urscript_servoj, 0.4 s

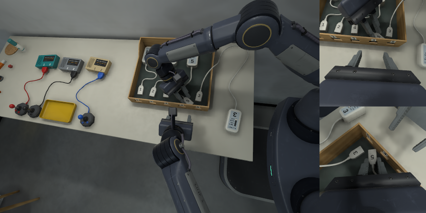R joints 3 62 -4 52 5 96 36, 532 -173 16, -50 37 -79, 59 81 0, 25. L joints 17 71 65 80 128 -54 -42, 539 -75 55, 0 -64 -77, -100 0 0, 64. Torso joints 432. Camera 484 75 672, 22 -28 -94, -97 -18 -17
servoj([0.0492, 1.0779, -0.0651, 0.9135, 0.0837, 1.6782, 0.6202]) # right
rq_move(197) # right
servoj([0.3024, 1.2421, 1.1272, 1.4035, 2.2371, -0.9438, -0.7412]) # left
rq_move(106) # left
set_torso([0.432])

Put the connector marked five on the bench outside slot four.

servoj([0.0713, 1.0402, -0.0715, 0.9369, 0.1209, 1.6517, 0.6764]) # right
rq_move(255) # right
